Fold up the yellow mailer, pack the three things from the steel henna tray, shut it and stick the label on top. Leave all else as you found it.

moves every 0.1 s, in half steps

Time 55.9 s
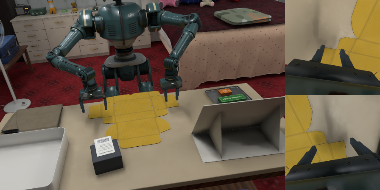C531 R421677518500600500401500485110e366617569 L526677535500600500401500485050e562587590

hold
R502508499500500500460 L498510500500500500460
R502518499500500500460 L498518500500500500460
R502524499500500500460 L498522500500500500460
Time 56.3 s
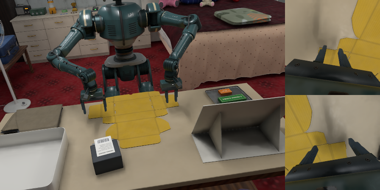C531 R422679518500600500401500485096e367618569 L526680535500600500401500485034e561588590

R502522499500500500460 L498522500500500500462e493508494
R504520499500500500460 L498522500e491504494
R504520499500498500460 L498522500
R502522499500498500460 L498522500
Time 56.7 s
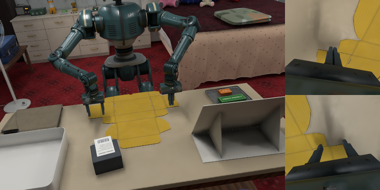C531 R422684518500600500401500484060e368619569 L525685535500600500401500485000e560590589

R502522499500500500460 L498522500
R504520499500500498460 L498520500
R504520499500500498460 L498522501
R502520499500500500463 L498522500
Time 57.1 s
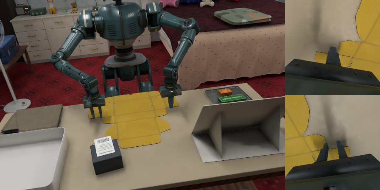C531 R423689518500600500401500485024e370621569 L525689535500600500401500485000e558593588

R502520499 L498522500498500500500
R502522499 L498522500
R500524500 L500522500
R500522500 L500520500
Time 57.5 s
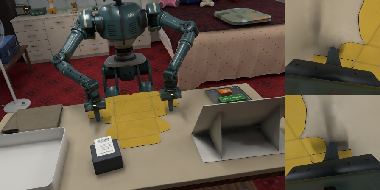C531 R423693518500600500401500484000e372623570 L525694534500600500401500485000e557596587

R502514500 L500516500
R500510500
L500510500
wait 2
R508504500 L492504498
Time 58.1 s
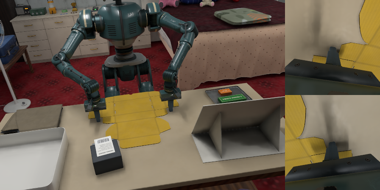C531 R423694518500600500401500484000e372624570 L525695535500600500401500485000e557597587

R516500502 L484500498
R522500504 L478500496
R516502502 L482502497
R512502501 L488502497
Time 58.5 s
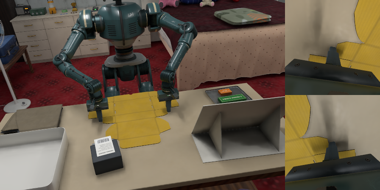C531 R427694518500600500401500484000e374624569 L521695534501600500401501485000e555597586

R512500501 L490500498
R510494502 L490494498
R510484502 L490484498
R512474501499500506500 L488474499501500496500e490476491
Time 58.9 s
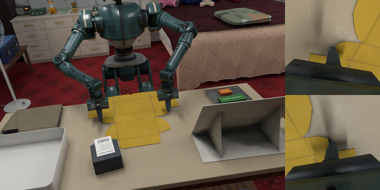C531 R427692518498600500401498485000e374624569 L521692534502600500401502484000e555597586

R516470502497500514500 L486470498501500488500
R518470503496498515500 L482470497503500482500
R522470504496498515500 L478470496503500482500
R526470505497500514500 L474470495503502486500
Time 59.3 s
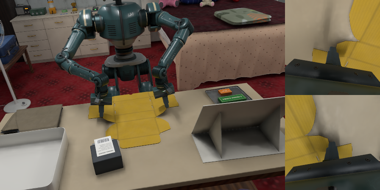C531 R429685518484599497402483485000e379621566 L519686534517599502403517484000e549591582

R526476505 L474476495
R510498502503498486500 L490498499498500514500
R494520499506498469500 L506518501494500531500
R482532497508500463500 L520532503494500538500
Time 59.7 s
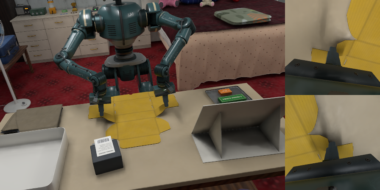C531 R429686518496600499401496485000e377621567 L519686534505600501401505485000e552591584

R480534497506500460500 L520536503494500540500
R486534498506500460500 L516534502494500540500
R490530499505500464500e465514524 L512528501493500535500
R494518499504500478500 L506518500495500521500
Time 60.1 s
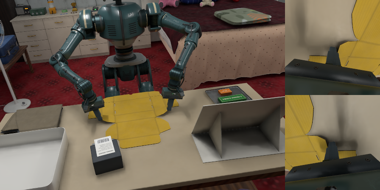C531 R426692518522597503404523485000e367625573 L522693534478597496404477485000e563600593

R498506500502500492500 L502506500498500508500
hold
hold
R510502501500500498500 L490504499500500502500
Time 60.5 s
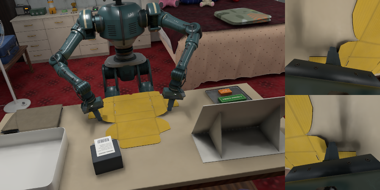C531 R426693518524597504404524485000e367625573 L522693534476597496404476485000e564601594

R520504503501500496500 L480506497501500504500e490500491
R520502503500500494500 L480500497500500506500
R512494503501500490500 L486492497498500508500
R515482504502498484500 L484482498498500516500
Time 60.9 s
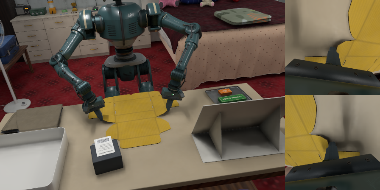C531 R429692518530595504406530486000e367626574 L519692534471596495406471485000e564601593

R517476504505498481500 L482476497496500522500
R521470505505498481500 L478470498497500520500
R525466506502500484500 L474466497498500514500
R531466508 L468464496498500508500
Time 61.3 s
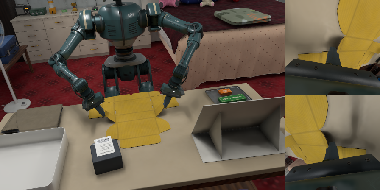C531 R433685519542591506410542486000e365626575 L514685533459591494410459486000e567602596

R533470507500500498500 L464468495499500504500
R541476510 L459478498
R544486515500498500500 L454486501500502500500
R548496514494484499500 L451494498492516498500e482492483
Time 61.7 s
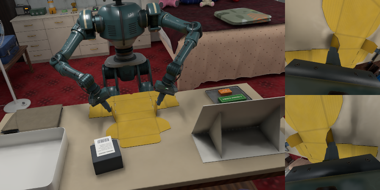C531 R443680522542591507411542484000e368626573 L505681533458591494410458488000e565600594

R547504510486472497500 L450504495486528498500e476500479
R546516508485466496500 L454516492486534498500
R544526507485466496500 L456526493484534498500
R538534506484466498500 L462534494484534498500
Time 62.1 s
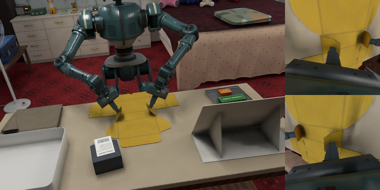C531 R453684523542590506419541457000e374628571 L495685531458591493410460516000e559602589

R531538506484466498500 L468538496485534496500
R521534505485466496500 L478534496485534496500
R512528503485466496500 L488526499484536498500
R506514501484466498500 L496514499484534498500
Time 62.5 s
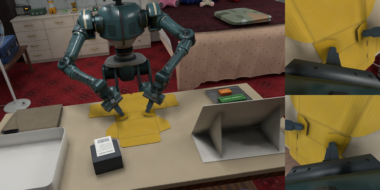C531 R457691524542590507435535433000e379631571 L491691531458591494418465544000e554608588

R502506499484466498500e503492495 L498506500484534498500e498502500
R500504498485466496500 L500506498484534498500
R499500498485466496500 L500502498484534498500
R492488498486466498500 L508490500485534496500
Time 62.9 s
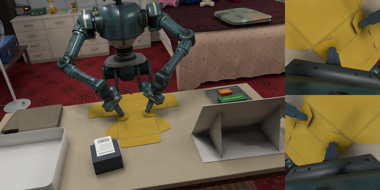C531 R457691524542590507456527414000e379629571 L491691531458591494432473568000e554608588

R483472496484466498500 L516472502485534496500
R465456493484466498500 L534456505484534498500
R451452491485466496500 L549452509484534498500
R442468491485466496500 L562468510484534498500e542478529
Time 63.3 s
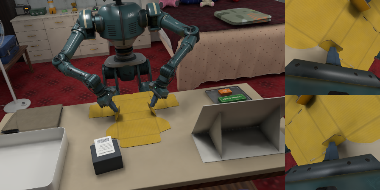C531 R448682522542590506481515403000e372625571 L500682532458591493452485587000e561604592

R442482493486466498500 L560486517486532497500
R454464501490474508500 L541490550488522489500
R476442514493484519500 L518488583490512483500
R509460537494488523500 L493492599492508482500
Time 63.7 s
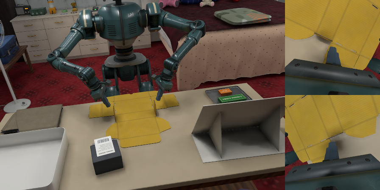C531 R440673524533594506497507400000e365620571 L507680545466593491465496594000e571599600

R534496554494488523500 L475498599492506482500
R545516559495488521500 L458506592492506482500e502486500
R547524558493488521500 L449510586492506482500e486494482
R547538551493486521500 L445512587492508482500
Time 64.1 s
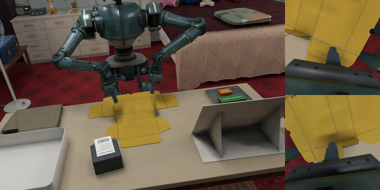C531 R450677537517599503506502400000e372620568 L497681566479597486470507595000e572596601

R542550544495486521500e557512486 L445512587492508482500
R531564531495488521500 L445512585492506482500
R521572516493488521500 L444510583492506482500
R511556507497492514500 L446514583492506482500
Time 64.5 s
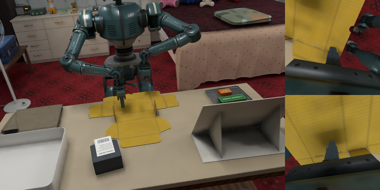C531 R457691543501600500516500401000e385624566 L485683584491598480477517596000e562602592

R503532505499498504500 L449524580493506480500
R499520504 L460552558492508482500e407562462
R497518503 L476574531492508483500e421560480
L491556512495504488500
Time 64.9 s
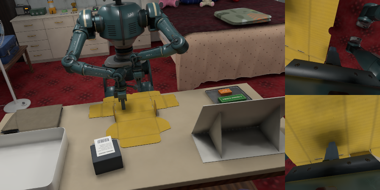C531 R457693543501600499516499401000e386626567 L478695596504597475485526595000e543616584

L500526502
hold
L500502498
hold
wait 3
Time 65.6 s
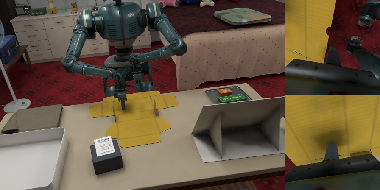C531 R457693543501600499516499401000e386626567 L478697596504597474485526595000e541618584

L504500491
L509502482
L507500479
L505498481
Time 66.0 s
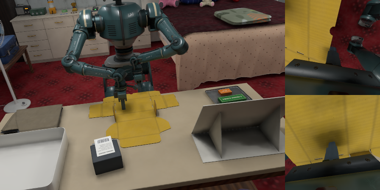C531 R457693543501600499516499401000e386626567 L479697593504597475485526596000e543617584

L502492484
L502486484
L500488484
L498488483
